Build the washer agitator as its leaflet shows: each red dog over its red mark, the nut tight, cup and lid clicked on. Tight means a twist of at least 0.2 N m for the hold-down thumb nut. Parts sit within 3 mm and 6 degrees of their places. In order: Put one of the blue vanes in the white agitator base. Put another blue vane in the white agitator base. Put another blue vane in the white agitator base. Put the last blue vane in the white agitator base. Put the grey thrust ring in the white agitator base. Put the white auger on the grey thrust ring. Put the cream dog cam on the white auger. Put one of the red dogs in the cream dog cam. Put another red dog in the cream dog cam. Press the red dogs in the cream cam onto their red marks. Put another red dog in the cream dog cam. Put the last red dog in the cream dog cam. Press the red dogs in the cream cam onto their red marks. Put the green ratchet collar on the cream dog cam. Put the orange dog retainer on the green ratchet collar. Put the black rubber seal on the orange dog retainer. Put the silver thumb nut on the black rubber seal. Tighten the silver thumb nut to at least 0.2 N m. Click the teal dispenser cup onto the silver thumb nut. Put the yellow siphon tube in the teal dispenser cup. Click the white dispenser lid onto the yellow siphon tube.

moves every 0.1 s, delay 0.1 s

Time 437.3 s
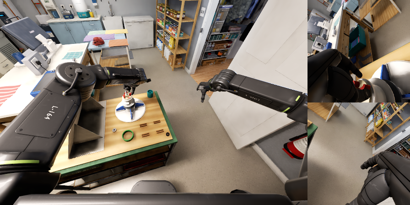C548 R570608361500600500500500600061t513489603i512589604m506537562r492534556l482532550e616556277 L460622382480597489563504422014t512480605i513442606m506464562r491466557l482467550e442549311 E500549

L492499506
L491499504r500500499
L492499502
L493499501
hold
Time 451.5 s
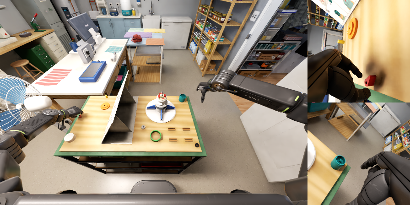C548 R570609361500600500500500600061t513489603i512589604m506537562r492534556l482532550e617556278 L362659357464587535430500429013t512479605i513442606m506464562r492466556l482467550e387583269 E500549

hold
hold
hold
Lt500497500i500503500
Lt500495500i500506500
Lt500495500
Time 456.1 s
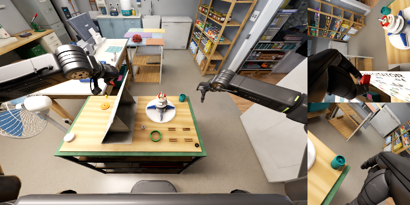C548 R570609361500600500500500600061t513489603i512589604m506537562r492534556l482532550e617556278 L457574346466587537426500432002t513472605i513451606m506463556r492465550l482466545e388545282 E500549

L565512507500511500500
L560522511500511499500e540506537
L555533515500512499500
L550540518501512499500
L548545520501512499500
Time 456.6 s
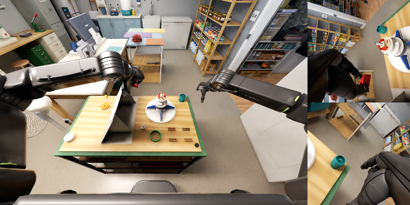C548 R570609361500600500500500600061t513489603i512589604m506537562r492534556l482532550e616556278 L482583352472587541417499444002t513472605i513451606m506463556r492465550l482466545e403547297 E500549

L547547521501511499500
L546548521501511499500
L546548521501511499500
L546548521501511499500
L545548521501511499500e543525513
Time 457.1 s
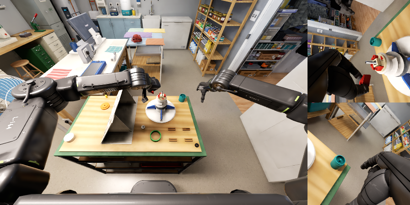C548 R570609361500600500500500600061t513489603i512589604m506537562r492534556l482532550e616556278 L501602361479587545410500457002t513472605i513451606m506463556r492465550l482466545e420558306 E500549

L539547518501510499500
L530543515501508499500
L518530509
L508516504501503499500
hold
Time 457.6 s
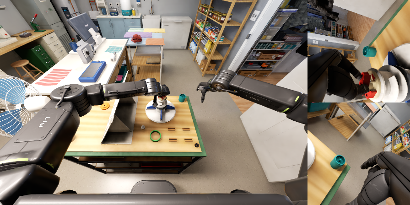C548 R570609361500600500500500600061t513489603i512589604m506537562r492534556l482532550e616556277 L514617367484587547406500467002t513472605i513451606m506463556r492465550l482466545e431566308 E500549

hold
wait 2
L499500499
hold
L497500499
L497500499
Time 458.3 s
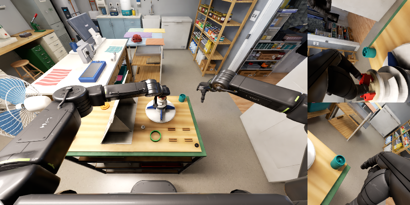C548 R570609361500600500500500600061t513489603i512589604m506537562r492534556l482532550e616556278 L514618367485587547406501467002t513472605i513451606m506463556r492465550l482466545e432566308 E500549

L497500499
hold
hold
hold
L499499499500502500500
L499499499499505499500
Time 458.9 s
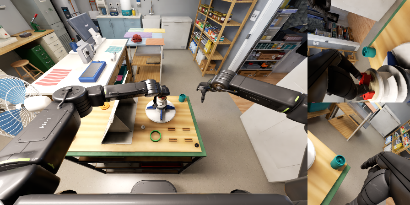C548 R570609361500600500500500600061t513489603i512589604m506537562r492534556l482532550e616556278 L513618367485587547405501468002t513472605i513451606m506463556r492465550l482466545e431566308 E500549

L499499500498507499500
L499499500498507499500
L499500500498507499500
L499500499498508499500
L499499500498508499500
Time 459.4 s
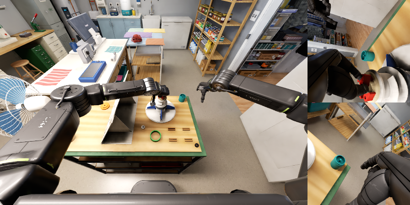C548 R570609361500600500500500600061t513489603i512589604m506537562r492534556l482532550e616556278 L514619367491588546402501478002t513472605i513451606m506463556r492465550l482466545e431565308 E500549

L499499500499508498500
L499499500499507498500
L499499500499507499500
L499499499499505499500
hold
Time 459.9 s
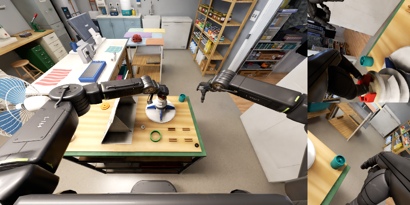C548 R570609361500600500500500600061t513489603i512589604m506537562r492534556l482532550e616556278 L514619368497589545401503487002t513472605i513451606m506463556r492465550l482466545e430564308 E500549

hold
hold
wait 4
L499498498
Lt502492497r499499499
hold
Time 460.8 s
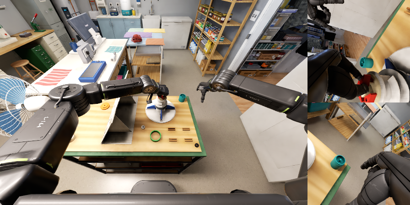C548 R570609361500600500500500600061t513489603i512589604m506537562r492534556l482532550e616556278 L514618368497589545401503488002t513472605i513451606m506463556r492465550l482466545e430564308 E500549

hold
hold
L498500499500503500500
L498500499500506499500e500500500
hold
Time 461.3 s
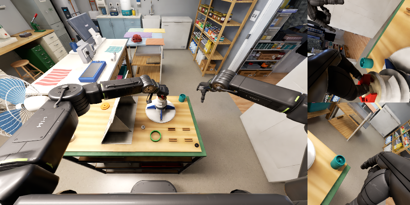C548 R570609361500600500500500600061t513489603i512589604m506537562r492534556l482532550e616556278 L514618368498589545401503490002t514472605i513451606m506463556r491464549l482466545e430564308 E500549

hold
L499500499
hold
hold
hold
L499499499501502499500t500492498
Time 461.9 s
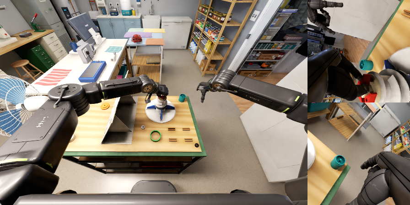C548 R570609361500600500500500600061t513489603i512589604m506537562r492534556l482532550e616556278 L514619368500589545400504493002t514472605i513451606m506463556r491464549l482466545e430564308 E500549

L499500499502504499500
L499503499
L499506499
L499508499500501500500
L499509498
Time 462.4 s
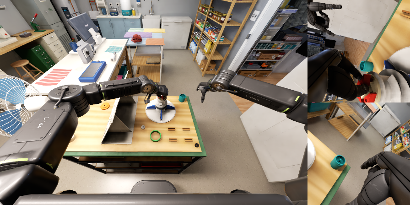C548 R570609361500600500500500600061t513489603i512589604m506537562r492534556l482532550e616556278 L514620368502589546400504496002t513472605i513451606m506463556r491464549l482466545e430566308 E500549

L499507498
hold
hold
hold
hold
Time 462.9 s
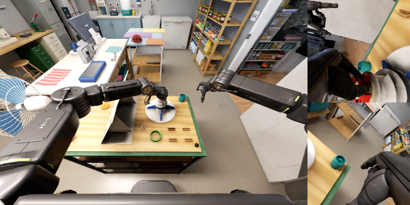C548 R570609361500600500500500600061t513489603i512589604m506537562r492534556l482532550e616556278 L514622368502589546400504497002t513472605i513451606m506463556r491464549l482466545e430567308 E500549

Lt500496499i501504499
Lt500499500i500501500
Lt500501500i500499500
Lt500502500i500499500
Lt500502500i500498500
Lt500503500i499497500
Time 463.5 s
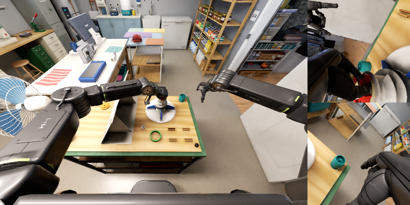C548 R570609361500600500500500600061t513489603i512589604m506537562r492534556l482532550e616556278 L514622368502589546400504497005t513474605i513449606m506463556r491464549l482466545e430567308 E500549

Lt500507499i499491499m500500502r500500502l500500501
Lm500501503l500502502
Lt500503500i500495499m500501503r500500503l501502503
Lm500501503
L499498498
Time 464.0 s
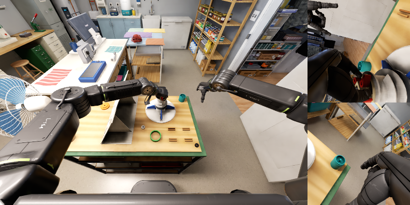C548 R570609361500600500500500600061t513489603i512589604m506537562r492534556l482532550e616556278 L514622368502589546400504497015t513480605i513441605m506465560r491465552l482468548e430567308 E500549

L500498497r500500502l500500501
L502497493m499499501l500500501
L505498487
L508498485m500499501r500501501l500500501
L510499488m500499501
